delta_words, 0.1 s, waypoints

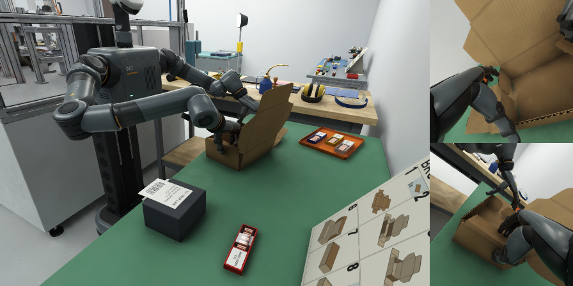R 59 381 746, 16 97 16, 66 -23 72, 44, tips 17 17 123, 26 77 125, 6 77 125, -15 77 121. L 175 384 940, 10 99 -6, -87 12 47, 96, tips 17 28 114, 31 -122 113, 6 -122 114, -19 -118 114. Base. Camera 1275, 1 44 90, 100 -3 0

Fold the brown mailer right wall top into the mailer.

R right 1 down 1 tipaway 0 close 2t501502500i500501500m500498500r500499500 L down 8 away 1 tipright 1t500498501i500502501m500499499r500501501 B500500500
